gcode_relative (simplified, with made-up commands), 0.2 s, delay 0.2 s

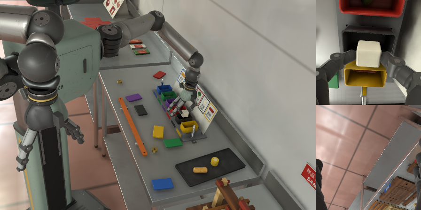R 455 -310 549, 0 0 -100, 0 100 0, 126, tips 0 -75 145, 23 74 147, 0 74 147, -23 74 147. L 293 615 96, 0 0 -100, 51 86 0, 30, tips 0 25 145, 23 -92 137, 0 -23 146, -23 -91 138. Base. Camera 961 -611 1101, -47 67 -58, 77 63 11

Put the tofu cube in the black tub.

T2 G91 G1 X0.2 Y0.5 Z-6.9 A0.0 B0.0 C0.0 S15.6
